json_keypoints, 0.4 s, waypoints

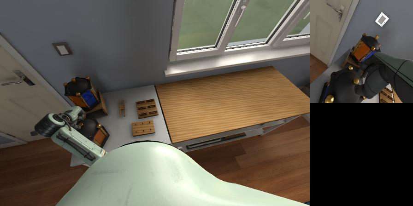R 499 362 1004, 2 0 -100, 100 4 2, 36, tips 19 28 148, 31 84 150, 8 83 150, -13 48 79. Base. Camera 101 -13 1667, 56 -10 -82, -18 -98 0
{"arm": {"points": [495.8, 361.7, 1123.7, 470.9, 361.0, 1003.1, 526.7, 363.2, 1004.5], "thumb": [19.4, 28.3, 148.5], "index": [30.6, 83.8, 150.1], "middle": [7.7, 82.9, 150.1], "ring": [-13.2, 48.5, 79.4]}, "base": [0.0, 0.0, 0.000]}

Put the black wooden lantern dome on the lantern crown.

{"arm": {"points": [460.8, 336.8, 1173.5, 435.6, 335.9, 1052.9, 491.6, 338.1, 1054.2], "thumb": [19.1, 27.8, 148.5], "middle": [8.1, 83.5, 150.1], "ring": [-13.3, 48.5, 79.5]}}
